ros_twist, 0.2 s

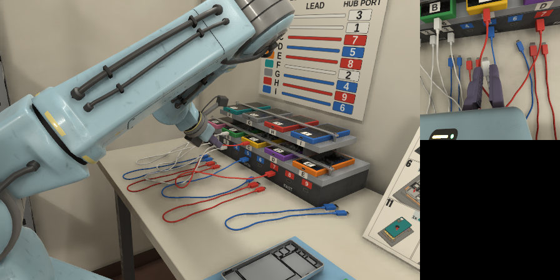R 636 -72 924, 65 -36 -67, -49 -87 -1, 11. Base. Camera -95 -330 1213, 88 33 -34, 37 -93 3

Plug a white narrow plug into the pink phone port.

twist: {linear: {x: 0.057, y: 0.167, z: 0.132}, angular: {x: 0.00, y: 0.00, z: -0.12}}
gripper: {position: 0.007}
cmd_vel: {linear: {x: 0.000, y: 0.000}, angular: {z: 0.00}}
